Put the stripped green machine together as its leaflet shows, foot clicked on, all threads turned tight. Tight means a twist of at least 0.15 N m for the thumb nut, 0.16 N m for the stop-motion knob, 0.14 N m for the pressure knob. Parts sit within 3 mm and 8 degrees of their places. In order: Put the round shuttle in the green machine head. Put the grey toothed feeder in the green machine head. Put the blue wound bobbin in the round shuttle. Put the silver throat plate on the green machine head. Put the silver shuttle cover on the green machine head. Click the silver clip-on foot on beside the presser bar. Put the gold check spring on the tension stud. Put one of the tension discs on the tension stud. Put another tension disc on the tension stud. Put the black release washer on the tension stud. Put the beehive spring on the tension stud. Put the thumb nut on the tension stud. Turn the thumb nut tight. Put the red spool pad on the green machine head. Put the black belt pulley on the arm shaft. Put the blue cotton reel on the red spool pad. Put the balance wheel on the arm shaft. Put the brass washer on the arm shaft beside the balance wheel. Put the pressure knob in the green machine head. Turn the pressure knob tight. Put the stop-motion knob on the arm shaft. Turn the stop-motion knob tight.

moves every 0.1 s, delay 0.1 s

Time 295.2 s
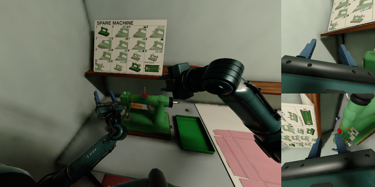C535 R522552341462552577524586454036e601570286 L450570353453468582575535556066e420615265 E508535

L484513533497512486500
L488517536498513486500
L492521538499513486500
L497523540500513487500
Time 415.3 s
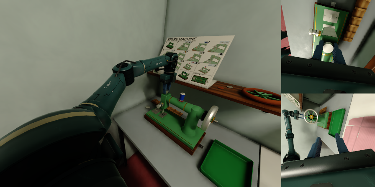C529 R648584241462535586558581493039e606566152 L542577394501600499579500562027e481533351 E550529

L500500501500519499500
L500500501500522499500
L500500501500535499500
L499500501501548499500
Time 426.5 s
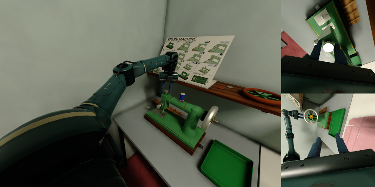C529 R648585241462535586558581493039e606566151 L542574394501600499600499495034e482534351 E550529

L500498527507510491500
L496510533509512490500
L493516533510513490500
L490520530509513490500
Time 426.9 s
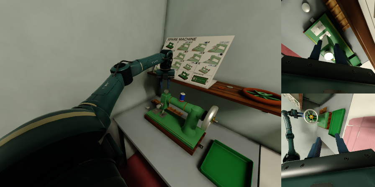C529 R648585241462535586558581493039e606566152 L540574405513599509597489480034e479533351 E550529

L488523529509513490500
L485527527510513490500
L484528525510513490522
L483530522510513491500
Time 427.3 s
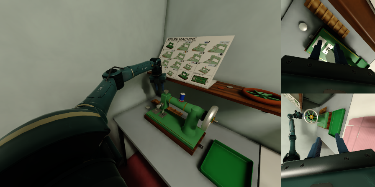C529 R648585241462535586558581493039e606566152 L535584417529594518589480459034e468540353 E550529

L483531520510513491500
L483532518510513491500
L482533517511513491500
L482534514512513492500
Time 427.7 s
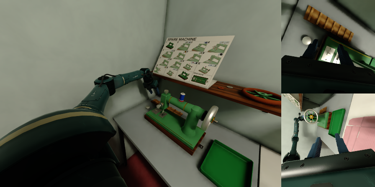C529 R648585241462535586558581493039e606566152 L527597425545586525577478440056e457548353 E550529

L482534512512513492500
L482533509513512492500
L482533507513511493500
L483532504514511493500
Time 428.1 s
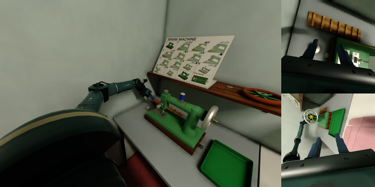C529 R648585241462535586558581493039e606566152 L519612430558575531563483424056e449557351 E550529

L484531502514510493500
L485528501514509494500
L488525500513508495500
L493521500510506496500
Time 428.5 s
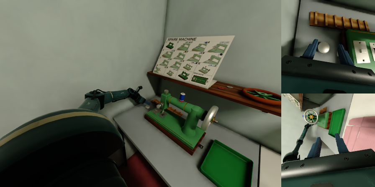C529 R648585241462535586558581493039e606566152 L513624431569563536550495414056e443565348 E550529

L497516501507504497500
L499509501
hold
hold
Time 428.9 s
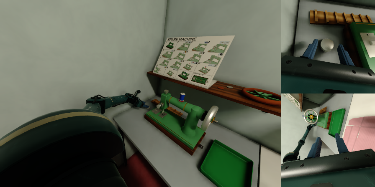C529 R648585241462535586558581493039e606566152 L511630431573558538546500411056e444572346 E550529

L505506502
L509512504500501500500
L511515504
L508514504
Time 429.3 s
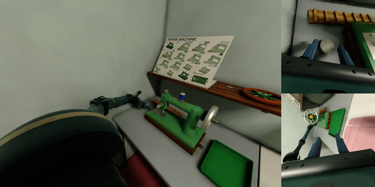C529 R648585241462535586558581493039e606566152 L514633432573558537545500411056e448574346 E550529

L506512503
L504509502
hold
hold
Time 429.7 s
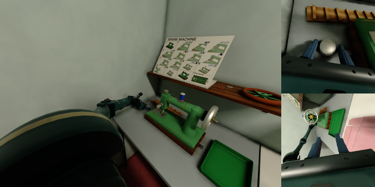C529 R648585241462535586558581493039e606566152 L516638433573558537545500411056e456578346 E550529

L500500500
L500500500501500500476
hold
hold
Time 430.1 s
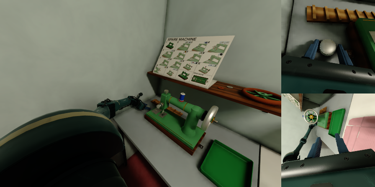C529 R648585241462535586558581493039e606566152 L516638433573557537545501411052e456578346 E550529

hold
hold
hold
hold
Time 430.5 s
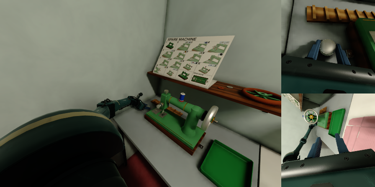C529 R648585241462535586558581493039e606566152 L516638433573557537545501411043e456578346 E550529

hold
hold
hold
hold
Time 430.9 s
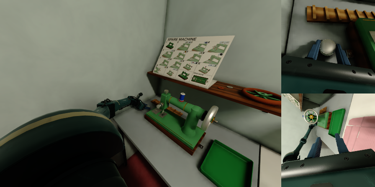C529 R648585241462535586558581493039e606566152 L516638433573557538545501411043e456578346 E550529

hold
hold
hold
hold
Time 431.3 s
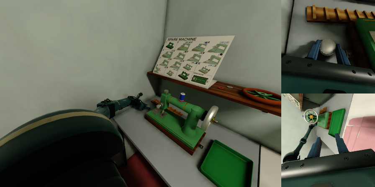C529 R648585241462535586558581493039e606566152 L516638433573557538545501411043e456578346 E550529

hold
hold
L498487498500500499500
L497472496501500498500
